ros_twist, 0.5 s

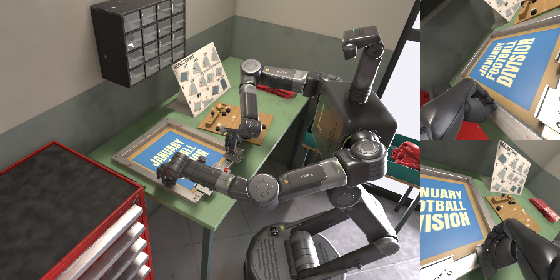R 408 -141 76, 14 3 -99, 22 -98 0, 14, tips 14 32 124, 21 59 124, 4 64 126, -12 63 122, -28 62 109. L 640 44 40, 2 -1 -100, -47 88 -1, 0, tips 13 -49 121, 21 -44 123, 5 -49 123, -12 -51 122, -28 -88 110. Base. Camera 515 948 975, -1 -79 -61, -100 -2 5

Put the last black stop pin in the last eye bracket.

right_twist: {linear: {x: -0.047, y: -0.079, z: 0.021}, angular: {x: -0.09, y: 0.18, z: 1.16}}
right_gripper: {position: 0.016}
right_thumb: {thumb_x: 0.000, thumb_y: 0.000, thumb_z: 0.000}
right_index: {index_x: 0.000, index_y: 0.000, index_z: 0.000}
right_middle: {middle_x: 0.000, middle_y: 0.000, middle_z: 0.000}
right_ring: {ring_x: 0.000, ring_y: 0.000, ring_z: 0.000}
right_little: {little_x: 0.000, little_y: 0.003, little_z: 0.000}
left_twist: {linear: {x: 0.000, y: -0.001, z: 0.000}, angular: {x: 0.00, y: 0.00, z: 0.00}}
left_gripper: {position: 0.001}
left_thumb: {thumb_x: 0.000, thumb_y: 0.000, thumb_z: 0.000}
left_index: {index_x: 0.000, index_y: 0.000, index_z: 0.000}
left_middle: {middle_x: 0.000, middle_y: 0.000, middle_z: 0.000}
left_ring: {ring_x: 0.000, ring_y: 0.000, ring_z: 0.000}
left_little: {little_x: 0.000, little_y: 0.000, little_z: 0.000}
cmd_vel: {linear: {x: 0.000, y: 0.000}, angular: {z: 0.000}}
